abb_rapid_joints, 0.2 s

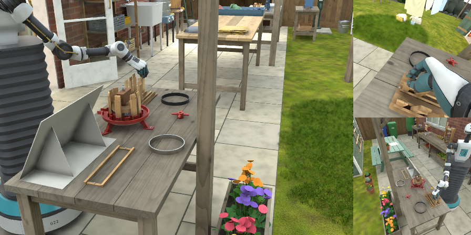R joints 32 -2 55 -23 -49 67, 652 -250 892, 29 24 -93, 65 -76 0, 2, tips 15 37 125, 24 54 126, 7 54 126, -10 40 62, -21 40 56. Torso joints 461. Base. Camera -299 -2093 1509, 50 77 -40, 84 -55 -1
MoveAbsJ [32.3,-1.6,55.1,-22.7,-49.5,66.5], vmax, fine, tool0;
g_MoveTo 2.0;
Set_thumb [14.8,37.4,124.5];
Set_index [23.7,54.4,125.8];
Set_middle [6.6,54.3,125.9];
Set_ring [-9.7,40.1,62.3];
Set_little [-20.9,39.7,56.0];
Set_torso [460.9];
Set_base [0.0,0.0,0.0];

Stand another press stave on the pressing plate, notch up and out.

MoveAbsJ [32.2,-1.6,55.8,-22.5,-50.1,66.2], vmax, fine, tool0;
g_MoveTo 0.0;
Set_thumb [15.6,46.3,121.6];
Set_index [22.7,50.1,124.3];
Set_middle [6.1,49.8,123.7];
Set_ring [-9.7,40.1,59.5];
Set_little [-20.7,40.1,54.4];
